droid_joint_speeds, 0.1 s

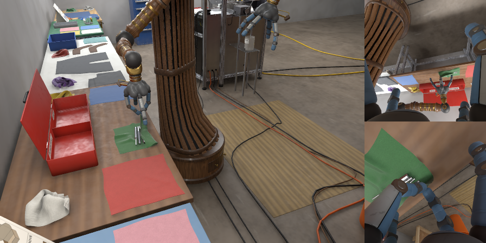R joints -34 -49 82 105 49 -94 -90, 133 -749 929, 0 1 -100, 63 78 1, 0, tips 0 -9 176, 115 0 177, 0 6 174, -116 0 177. L joints -1 84 -82 79 101 -89 -111, 561 -262 1240, -29 -19 -94, 94 -22 -25, 195, tips 0 110 179, 146 0 157, 0 -110 179, -146 0 157. Torso joints 532. Base. Camera 984 -1693 1599, -46 73 -51, 86 51 -3

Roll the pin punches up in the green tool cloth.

[0.05, -0.02, 0.19, -0.33, 0.41, 0.14, -0.40, 1.00, 0.000, 0.000, 0.000, 0.000, 0.000, 0.000, 0.000, 0.000, 0.000, 0.000, 0.000, 0.000, -0.01, 0.00, 0.00, 0.00, 0.00, 0.00, 0.01, 0.00, 0.000, 0.000, 0.000, 0.000, 0.000, 0.000, 0.000, 0.000, 0.000, 0.000, 0.000, 0.000, 0.000, 0.000, 0.000, 0.00]
